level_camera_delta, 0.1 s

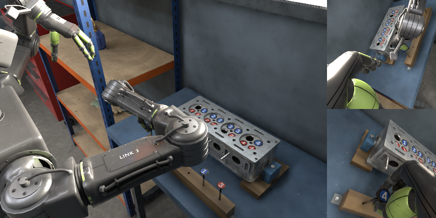R -83 602 697, 0 100 -1, 87 0 49, 0, tips 15 36 123, 16 55 125, 7 44 67, -9 40 59, -21 40 54. L -316 346 764, 0 100 -1, -100 0 3, 96, tips 15 12 123, 21 -106 124, 4 -106 125, -13 -107 122, -28 -104 102. Base. Camera 718, -4 60 80, 100 6 0

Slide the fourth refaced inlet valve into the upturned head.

R501464500500500500501t500505499i501495499m500500498r499501499l500500499 L500500500 B500500500
